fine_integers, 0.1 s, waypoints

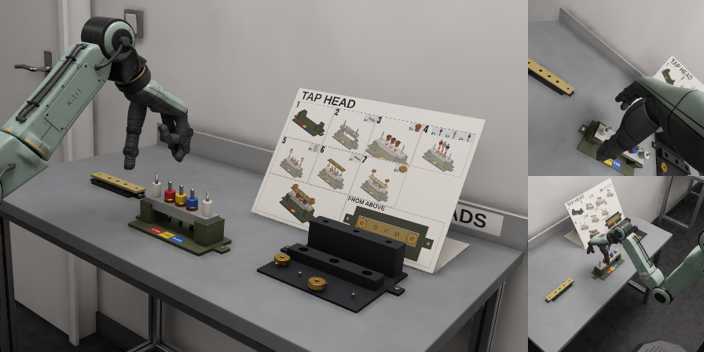R 580 69 142, 0 0 -100, 99 10 0, 101, tips 19 -6 149, 28 121 150, 5 107 150, -13 48 80. Camera -70 -858 453, 69 66 -29, 71 -71 6
57982,6943,14198,-21021,-23304,7,10136,1931,-646,14908,2770,12090,15049,545,10711,14974,-1331,4817,7963

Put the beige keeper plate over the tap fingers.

58044,6977,14132,-21022,-23304,6,11445,1934,-1258,14705,3074,12551,14950,845,12611,14974,-1333,4816,7975
